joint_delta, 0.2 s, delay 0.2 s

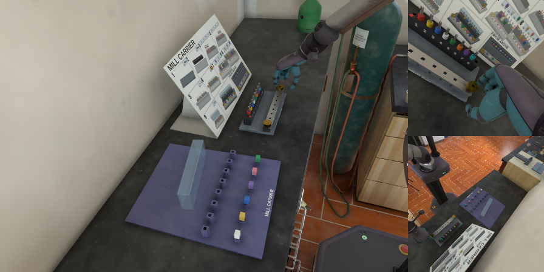R joints 70 55 33 93 17 16 -74, 502 -334 50, 0 0 -100, 100 4 0, 24, tips 15 22 124, 14 78 126, 6 43 74, -10 41 65, -21 39 59. Torso joints 748. Base. Camera 339 593 673, 38 -63 -68, -90 -41 -13

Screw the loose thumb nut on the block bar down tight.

R537486522555499473483495t500500500i501490499m500500500r500499501l500500500 B500500500
